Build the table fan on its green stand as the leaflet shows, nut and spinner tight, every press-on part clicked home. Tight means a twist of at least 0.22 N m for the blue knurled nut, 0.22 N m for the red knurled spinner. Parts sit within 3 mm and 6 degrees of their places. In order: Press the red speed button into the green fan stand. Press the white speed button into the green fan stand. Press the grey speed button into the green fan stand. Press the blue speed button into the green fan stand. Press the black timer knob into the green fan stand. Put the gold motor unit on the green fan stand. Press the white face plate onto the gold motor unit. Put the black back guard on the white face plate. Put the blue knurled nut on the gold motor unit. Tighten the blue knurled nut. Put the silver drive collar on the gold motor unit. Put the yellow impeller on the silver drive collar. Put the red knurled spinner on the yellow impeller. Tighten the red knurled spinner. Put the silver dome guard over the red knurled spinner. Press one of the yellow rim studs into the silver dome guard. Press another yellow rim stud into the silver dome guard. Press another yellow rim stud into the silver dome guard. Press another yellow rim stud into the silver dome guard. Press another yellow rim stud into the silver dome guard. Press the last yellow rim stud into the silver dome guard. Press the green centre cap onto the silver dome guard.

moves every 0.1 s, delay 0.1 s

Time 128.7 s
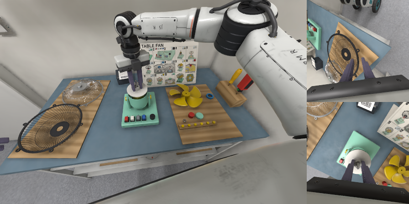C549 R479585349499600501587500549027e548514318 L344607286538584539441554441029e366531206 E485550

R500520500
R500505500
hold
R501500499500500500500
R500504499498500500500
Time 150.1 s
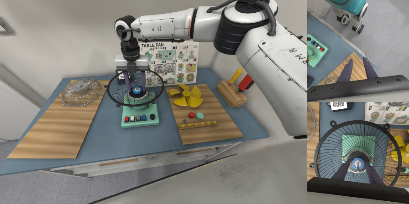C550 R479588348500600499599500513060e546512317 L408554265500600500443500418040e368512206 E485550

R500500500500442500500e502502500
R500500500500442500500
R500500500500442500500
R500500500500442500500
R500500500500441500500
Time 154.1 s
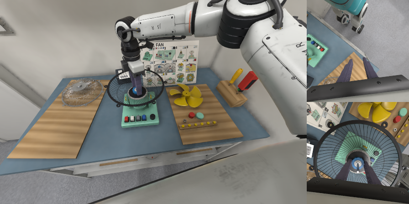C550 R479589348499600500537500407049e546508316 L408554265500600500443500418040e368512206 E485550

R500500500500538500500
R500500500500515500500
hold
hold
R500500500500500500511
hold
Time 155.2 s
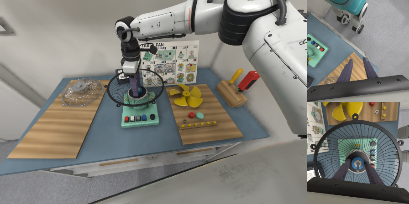C550 R479589348499600500504500400060e545507315 L408554265500600500443500418040e368512206 E485550

R500500500500444500500e501505502
R500500500500442500500
R500500500500442500500
R500500501500442500500
R501500500500442500500
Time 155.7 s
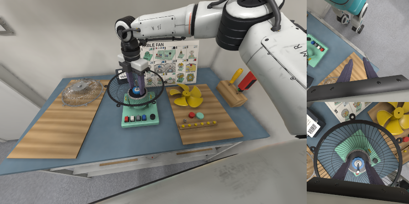C550 R479589348500600499591500458060e546511316 L408554265500600500443500418040e368512206 E485550

R500500500501441500500
R500500500501441500500
R500500500500442500500
R500501500500442500500
R500500500500442500500
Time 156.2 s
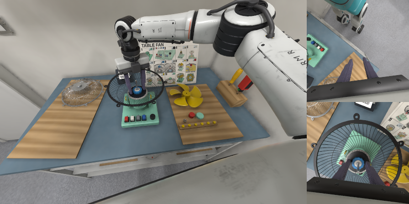C550 R479589348500600500577500564060e547515318 L408554265500600500443500418040e368512206 E485550

R500499500500442500500e500503501
R500500500500442500500
R500501500500441500500
R500501500500441500500
R500500500500442500500
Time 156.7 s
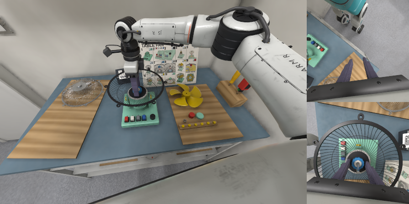C550 R479589348500600500487500599060e547517318 L408554265500600500443500418040e368512206 E485550

R500500500500442500500
R500500500500442500500
R500500500500442500500e500500500
R500500500500441500500
R500500500500443500477
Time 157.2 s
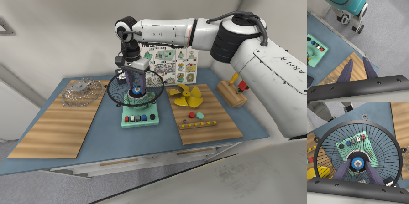C550 R479589348500600500405500532060e548519319 L408554265500600500443500418040e368512206 E485550

R500500500500462500500
R500500500500485500500
hold
hold
hold
R500500500500502500500
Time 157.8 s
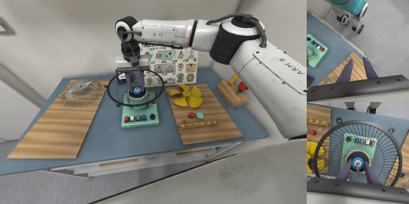C550 R479589348500600500401500486048e548520319 L408554265500600500443500418040e368513206 E485550

R500500500500520500500
R500500500500544500500
R500500500500556500500
R500500500500558500500
R500500500500558500500
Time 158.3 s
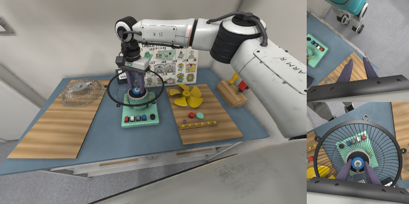C550 R479589348500600500420500560048e548519319 L408554265500600500443500418040e368512206 E485550

R500500500500558500500
R499500500500559500500e498492498
R499500500500559500500
R499500500500558500500
R500500500500558500500
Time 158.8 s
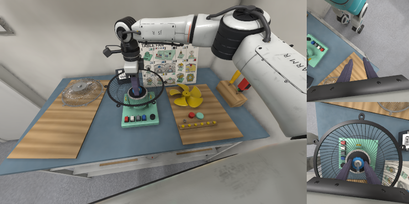C550 R479589348500600500519500598048e547516318 L408554265500600500443500418040e368512206 E485550

R499500500500559500500
R499500500500559500500
R499500500500558501500
R500500500500558501500
R500500500500559501500e500491498
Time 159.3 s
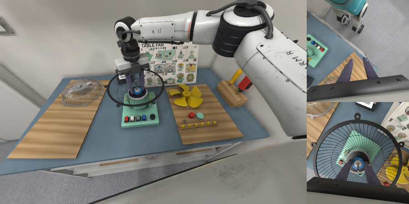C550 R479589348500600500597500526048e547514317 L408554265500600500443500418040e368512206 E485550

R499500500500559501500
R499500500500558501500
R500500500500558501500
R500500500500558501500
R500500500501558500500
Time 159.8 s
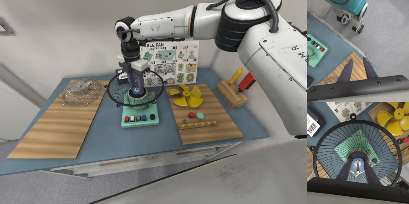C550 R479589348500600499565500424048e546510316 L408554265500600500443500418040e368512206 E485550

R500500500501559500500
R500500500501557500500
R500500500501538500500
R500500500501515500500
hold
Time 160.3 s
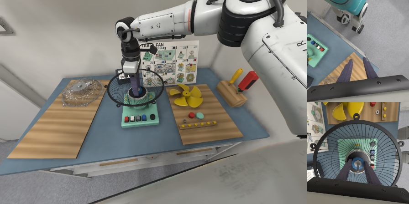C550 R479589348500600500492500400048e545507315 L408554265500600500443500418040e368512206 E485550

hold
R500500500501500500512
hold
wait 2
R500500501501498500500
R500500501500481500500
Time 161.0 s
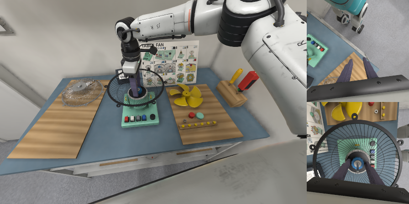C550 R479589348500600500491500400060e545507315 L408554265500600500443500418040e368513206 E485550

R500500500500460500500e501503501
R500500500500449500500
R500500500500447500500
R500500500500447500500
R500500501500446500500
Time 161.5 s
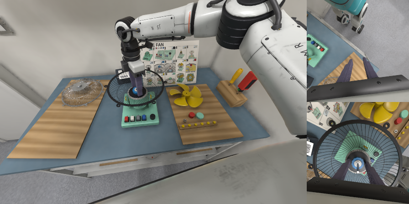C550 R479589348500600499559500419060e546509316 L408554265500600500443500418040e368512206 E485550

R500500501500446500500
R500500500500447500500
R500500500501447500500
R500500500500446501500
R500501499500446500500
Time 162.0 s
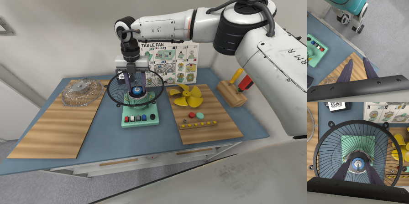C550 R479589348500600500598500519060e547514317 L408554265500600500443500418040e368512206 E485550

R500500500500447500500
R500500500500447500500e500502501
R500500501500446500500
R500500500500446500500
R500500500500447500500
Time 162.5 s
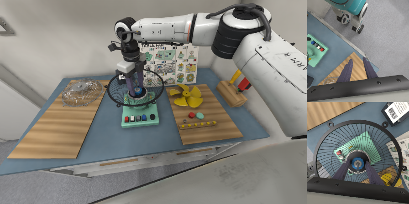C550 R479589348500600500534500594060e547517318 L408554265500600500443500418040e368513206 E485550

R500500500500447500500
R500500500500446500500
R500500500500446500500
R500500500500448500477
R500500500500465500500
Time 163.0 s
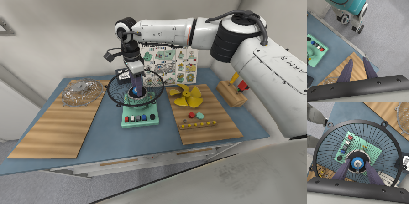C550 R479589348500600500437500578060e548519319 L408554265500600500443500418040e368513206 E485550

R500501500500487500500
R500500500500498500500
R500500500
R500500500500500500500
R500500500500502500500
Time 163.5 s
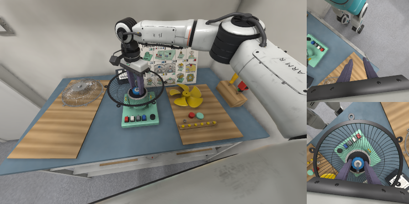C550 R479590348500600500422500563048e548519319 L408554265500600500443500418040e368513206 E485550

R500500500500520500500
R500500500500542500500e498494499
R499500500500554500500
R499500500500557500500
R500500500500557500500
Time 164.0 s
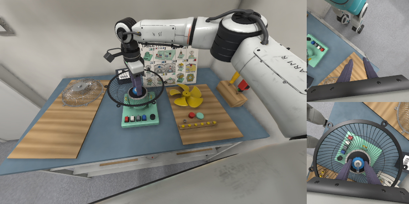C550 R479590348500600500465500594048e548518318 L408554265500600500443500418040e368513206 E485550

R500500500500557500500
R499500500500558500500
R499500500500558500500
R499500500500557500500e499491497
R500500500500557500500
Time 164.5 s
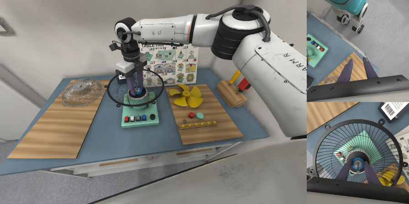C550 R479590348500600500575500566048e547514317 L408554265500600500443500418040e368513206 E485550

R500500500500557500500
R500500500500556500500
R499500500500538500500
R500500500500514500500
hold
